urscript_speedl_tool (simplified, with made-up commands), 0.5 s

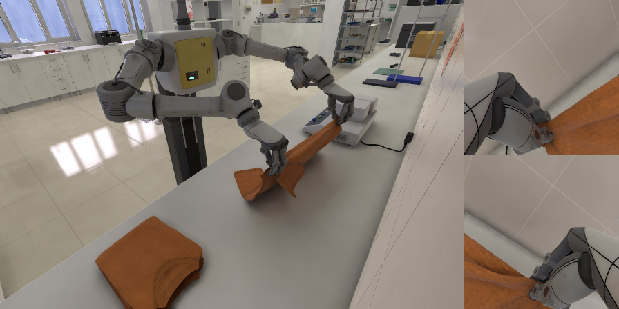R 110 384 506, 13 98 -13, 69 -18 -70, 1, tips 16 38 135, 25 54 136, 8 56 138, -11 51 132. L 409 384 796, 12 98 -13, -68 18 71, 0, tips 17 -41 135, 27 -55 136, 5 -55 136, -11 -52 132. Base. Camera 571, -2 55 83, 100 4 0

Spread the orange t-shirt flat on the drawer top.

right: speedl(in_tool([-0.005, 0.055, -0.106, -0.13, 0.01, -0.02]), a=5)
right: rq_move(255)
right: set_thumb([0.000, 0.000, 0.000])
right: set_index([0.000, 0.000, 0.000])
right: set_middle([0.000, 0.000, 0.000])
right: set_ring([0.000, 0.000, 0.000])
left: speedl(in_tool([0.003, -0.049, -0.108, 0.14, -0.01, -0.01]), a=5)
left: rq_move(255)
left: set_thumb([0.000, 0.000, 0.000])
left: set_index([0.000, 0.000, 0.000])
left: set_middle([0.000, 0.000, 0.000])
left: set_ring([0.000, 0.000, 0.000])
set_base([0.000, 0.000, 0.000])
